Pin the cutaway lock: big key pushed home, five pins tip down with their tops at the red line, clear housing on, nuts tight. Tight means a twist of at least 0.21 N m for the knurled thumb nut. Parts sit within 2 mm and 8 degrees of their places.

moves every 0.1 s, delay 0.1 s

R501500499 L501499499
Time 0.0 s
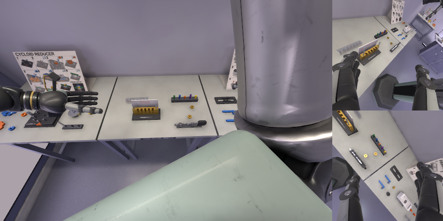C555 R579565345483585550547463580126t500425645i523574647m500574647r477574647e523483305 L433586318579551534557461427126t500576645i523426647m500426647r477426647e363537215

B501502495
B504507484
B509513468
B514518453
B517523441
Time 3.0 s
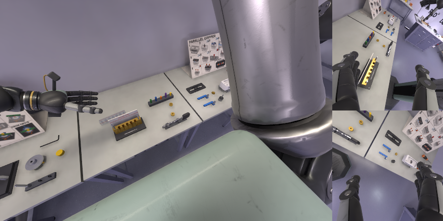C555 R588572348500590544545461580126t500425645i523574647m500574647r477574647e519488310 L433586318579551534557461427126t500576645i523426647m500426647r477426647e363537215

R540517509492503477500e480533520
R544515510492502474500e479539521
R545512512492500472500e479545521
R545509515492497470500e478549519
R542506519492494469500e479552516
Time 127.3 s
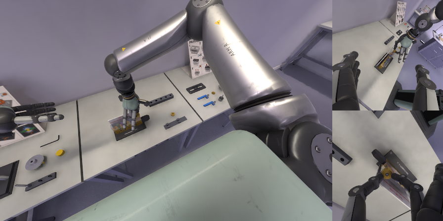C555 R461631337501600500478500402015t500483645i523601631m500515646r477600631e527525340 L399586306563551559578461451126t500576645i523426647m500426647r477426647e366540186

R502504500500515500500t500506498m500491497r500496503
R502505501500515500500t500506498i500497503m500490496r500498502
R502505501500515500500t500506498i500497503m500489496r500498501e498505501
R502505501500516500500i500497503m500488496r500498502e497504500
R503505500500516500500t500507498i500499501m500487495r500498501
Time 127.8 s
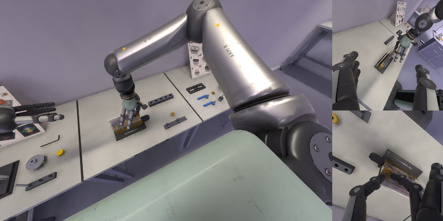C555 R461631338500600500453501412011t500485643i523596635m500513645r477596634e528527341 L399586307563551559578461451126t500576645i523426647m500426647r477426647e366540186

R503505500500512500500t500508497i500501499m500485494r500497502
R503505500500507500500t500509497m500484494r500500499
Rt500510496i500501499m500483493r500503498
Ri500501499m500482492r500505496
Rt500511496m500481492r500504497
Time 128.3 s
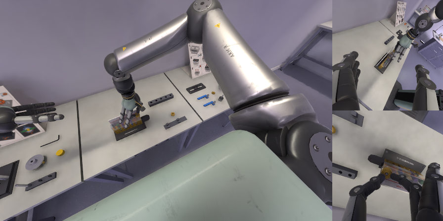C555 R461631338500600501441501419011t500485643i523594637m500513645r477593638e528527341 L399586307563551559578461451126t500576645i523426647m500426647r477426647e366540186

R503503499t500509496i500504497m500483493r500503497
R503500499t500500499m500495497r500507495
R508494501500502500500t500489501i500510492m500509501r500508494
R517486504502503502500t500486501i500507494m500514501r500506495
R529487508505505505500t500486502i500504496m500514502r500504497
R542497512508508507500i500503497m500509501r500504496
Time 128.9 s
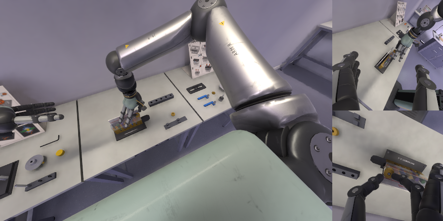C555 R464628338499600502440501420022t500479644i523600632m500519646r477598633e533525341 L399586306563551559578460451126t500576645i523426647m500426647r477426647e367540185

R550507514509510507500i500504497
R550513515509511508500t500498500i500504496m500501500e553507505
R547517514509511508500e553510503
R545520513510511508500e549517501
R544525512510511508500e547523499
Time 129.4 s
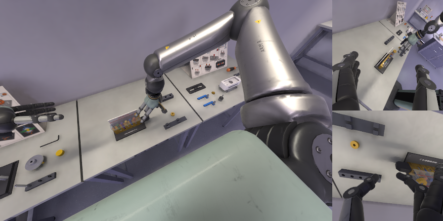C555 R487632346487597519426503433039t500471645i523602630m500528647r477602629e560528345 L399586306563551559578461451126t500576645i523426647m500426647r477426647e366540185

R543529511509510508500e549534496
R541529512509510508500e551538492
R538528511509509508500e553541487
R532523509508508506500e545536483
R522515506506505504500e531523486
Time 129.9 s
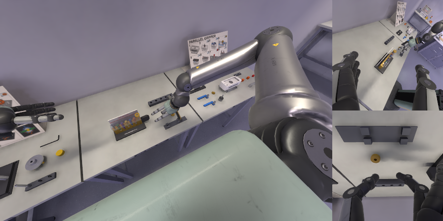C555 R509647353478590538414501448039t500471645i523603629m500528647r477602629e588545342 L398586306563551559578461451126t500576645i523426647m500426647r477426647e366540185

R512509503503503502500e516512492
R505504501501501501500
hold
R501500499
hold
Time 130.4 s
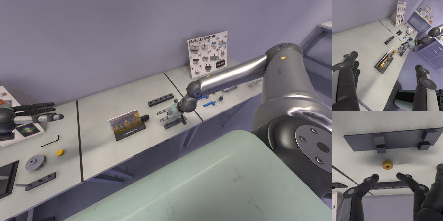C555 R515652356477587544412501453039t500471645i523603629m500528647r477602629e598552337 L398586307563551559578461451126t500576645i523426647m500426647r477426647e366540186

hold
hold
R501509500
R500517500501501500500
R500517499e499516501
R500513499e503516498
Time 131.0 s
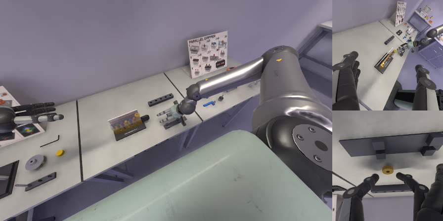C555 R515657356478587545411501454039t500471645i523603629m500528647r477602629e597554338 L398586306563551559578461451126t500576645i523426647m500426647r477426647e366540186

R501507500e502508499
R501503500
R501501499
hold
hold
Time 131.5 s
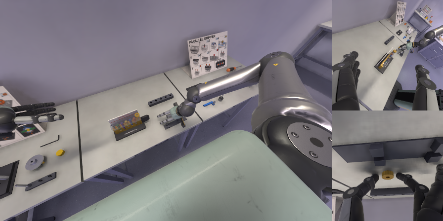C555 R515660356477586545411501454039t500471645i523603629m500527646r477602629e597558337 L398586307563551559578461451126t500576645i523426647m500426647r477426647e366540186

R501501499
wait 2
Rt500503500m500497500
Rt500505500m500495500
hold
Rt500505500m500495500
Rt500505500m500495500
Rt500505500m500495500
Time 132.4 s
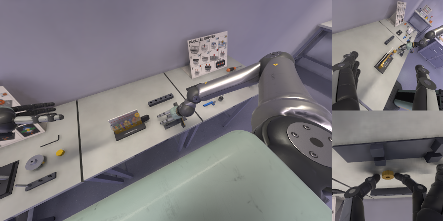C555 R515660356478586545411501454031t500474645i523603629m500523646r477602629e597558337 L398586307563551559578461451126t500576645i523426647m500426647r477426647e366540186

Rt500505500m500495500
Rt500505500m500495500
Rt500501500m500499500
Rt500505498i500498502m500492497r500499502
Rt500510496i500496504m500485494r500496504
Rt500514495i500494505m500481492r500494505
